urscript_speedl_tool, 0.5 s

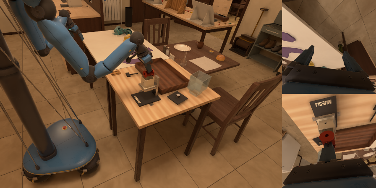R 83 529 895, 37 91 20, -47 0 88, 1. L -518 575 1451, 17 91 38, -91 0 41, 94. Base. Camera 1555, 4 63 78, 100 -6 0

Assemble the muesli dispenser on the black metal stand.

speedl(in_tool([0.019, 0.000, 0.039, 0.00, 0.00, 0.00]), a=5) # right
rq_move(254) # right
speedl(in_tool([0.000, 0.000, 0.000, 0.00, 0.00, 0.00]), a=5) # left
rq_move(0) # left
set_base([0.000, 0.000, 0.000])
